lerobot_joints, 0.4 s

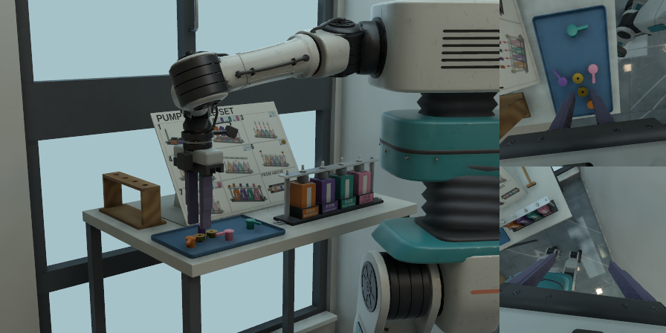R joints 150 47 -111 115 -44 98 -117, 315 -199 421, 0 0 -100, 0 -100 0, 128. L joints 106 121 -124 121 -108 77 -53, 205 509 52, 0 0 -100, -85 -53 0, 38. Torso joints 390. Base. Camera -1168 563 465, 97 -12 -21, -12 -99 0
{"right_j1.pos": 149.9, "right_j2.pos": 47.1, "right_j3.pos": -110.8, "right_j4.pos": 114.6, "right_j5.pos": -44.4, "right_j6.pos": 97.6, "right_j7.pos": -116.9, "right_grip.pos": 100, "left_j1.pos": 105.8, "left_j2.pos": 120.8, "left_j3.pos": -124.3, "left_j4.pos": 121.4, "left_j5.pos": -107.8, "left_j6.pos": 77.1, "left_j7.pos": -52.9, "left_grip.pos": 29, "t1.pos": 390.0, "forward.pos": 0.0, "left.pos": 0.0, "turn_left.pos": 0.0}

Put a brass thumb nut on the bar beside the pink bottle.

{"right_j1.pos": 149.9, "right_j2.pos": 47.1, "right_j3.pos": -110.8, "right_j4.pos": 114.6, "right_j5.pos": -44.4, "right_j6.pos": 97.6, "right_j7.pos": -116.9, "right_grip.pos": 100, "left_j1.pos": 105.5, "left_j2.pos": 119.7, "left_j3.pos": -127.1, "left_j4.pos": 120.2, "left_j5.pos": -108.9, "left_j6.pos": 74.1, "left_j7.pos": -52.3, "left_grip.pos": 29, "t1.pos": 390.0, "forward.pos": 0.0, "left.pos": 0.0, "turn_left.pos": 0.0}
